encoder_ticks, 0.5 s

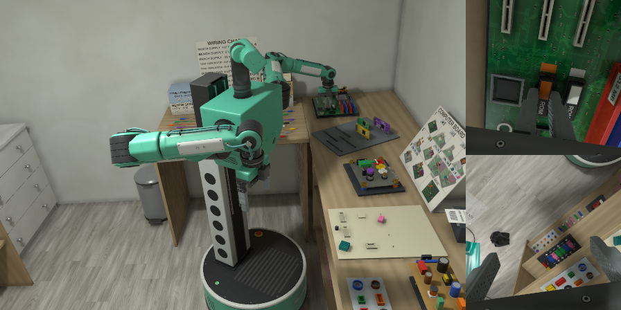R joints 14 115 5 119 121 -95 28, 382 -452 359, 0 0 -100, 0 100 0, 110. L joints 82 126 -106 79 100 -69 -109, 60 863 41, 0 0 -100, 86 51 0, 14. Torso joints 596. Base. Camera 932 -1242 1085, -53 68 -51, 82 56 -11
2206,3359,2106,3398,3426,973,2366,110,2980,3482,839,2944,3183,1266,805,14,596,0,0,2048

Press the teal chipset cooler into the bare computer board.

2206,3359,2104,3399,3425,973,2367,110,2977,3484,844,2946,3183,1263,807,24,596,0,0,2048
